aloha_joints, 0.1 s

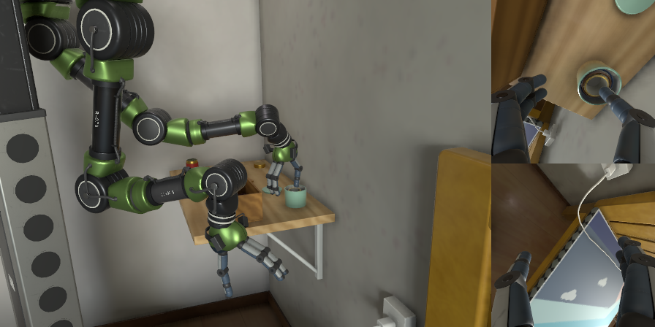R joints 66 -22 127 0 -115 0, 202 -484 21, 22 -46 -86, 36 -79 50, 126, tips 0 -75 146, 12 74 147, -12 74 147. L joints -45 39 58 -29 -69 -132, 587 -210 74, 0 0 -100, 100 0 0, 79, tips 0 49 145, 12 -48 147, -12 -48 147. Torso joints 576. Base. Camera -308 -1093 515, 61 74 -27, 76 -65 -5
[-0.779, 0.689, 1.008, -0.504, -1.205, -2.295, 0.63, 0.000, 0.049, 0.145, 0.012, -0.048, 0.147, -0.012, -0.048, 0.147, 1.145, -0.377, 2.219, 0.005, -2.011, -0.007, 1.00, 0.000, -0.075, 0.146, 0.012, 0.074, 0.147, -0.012, 0.074, 0.147, 0.576, 0.000, 0.000, 0.000]

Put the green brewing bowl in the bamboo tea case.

[-0.787, 0.678, 0.984, -0.512, -1.183, -2.272, 0.63, 0.000, 0.049, 0.145, 0.012, -0.048, 0.147, -0.012, -0.048, 0.147, 1.144, -0.376, 2.218, 0.005, -2.011, -0.006, 1.00, 0.000, -0.075, 0.146, 0.012, 0.074, 0.147, -0.012, 0.074, 0.147, 0.576, 0.000, 0.000, 0.000]
